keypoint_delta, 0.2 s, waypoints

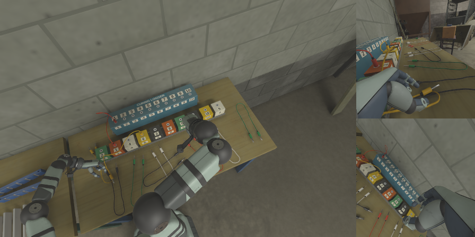R 0 681 297, 0 100 0, -38 0 92, 15, tips 13 20 104, 12 59 106, 5 36 62, -8 34 55. L -501 1056 211, 40 74 -53, -80 1 -59, 17, tips 12 -19 104, 12 -59 105, 6 -37 61, -8 -33 55. Base. Camera 1915, -6 89 46, 100 6 0

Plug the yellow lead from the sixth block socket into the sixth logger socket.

R500500500499501505502501497t499500501i500500500m500500500r500500500 L493490501503501501496501495t500499500m500500501r500500500 B500500500
